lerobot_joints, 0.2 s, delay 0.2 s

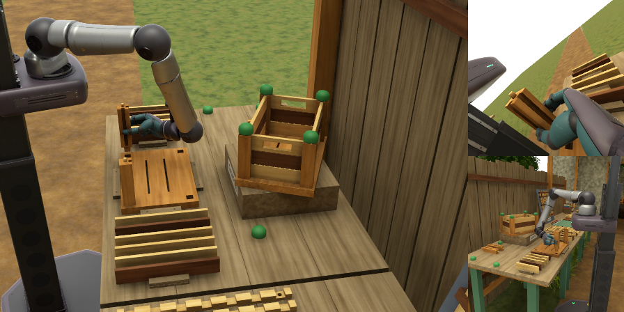R joints 45 85 21 86 5 86 -76, 261 -31 127, -95 24 -22, 24 97 0, 29, tips 15 24 124, 24 68 125, 6 68 125, -10 43 56, -22 42 51. Torso joints 839. Base. Camera -93 -1647 977, 36 78 -51, 91 -42 1
{"j1.pos": 44.6, "j2.pos": 85.3, "j3.pos": 20.9, "j4.pos": 86.3, "j5.pos": 4.7, "j6.pos": 85.8, "j7.pos": -76.1, "grip.pos": 30, "thumb_x.pos": 15.1, "thumb_y.pos": 23.7, "thumb_z.pos": 123.9, "index_x.pos": 24.2, "index_y.pos": 67.5, "index_z.pos": 125.2, "middle_x.pos": 6.4, "middle_y.pos": 67.7, "middle_z.pos": 125.0, "ring_x.pos": -9.7, "ring_y.pos": 43.1, "ring_z.pos": 55.7, "little_x.pos": -22.0, "little_y.pos": 41.7, "little_z.pos": 51.1, "t1.pos": 838.7, "forward.pos": 0.0, "left.pos": 0.0, "turn_left.pos": 0.0}

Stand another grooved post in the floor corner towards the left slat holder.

{"j1.pos": 43.2, "j2.pos": 86.6, "j3.pos": 20.6, "j4.pos": 85.0, "j5.pos": 3.4, "j6.pos": 85.8, "j7.pos": -76.2, "grip.pos": 15, "thumb_x.pos": 17.1, "thumb_y.pos": 42.5, "thumb_z.pos": 119.1, "index_x.pos": 22.8, "index_y.pos": 57.6, "index_z.pos": 122.7, "middle_x.pos": 6.0, "middle_y.pos": 58.9, "middle_z.pos": 121.8, "ring_x.pos": -9.8, "ring_y.pos": 42.5, "ring_z.pos": 55.9, "little_x.pos": -21.5, "little_y.pos": 41.3, "little_z.pos": 51.9, "t1.pos": 838.7, "forward.pos": -0.1, "left.pos": -0.1, "turn_left.pos": 0.0}
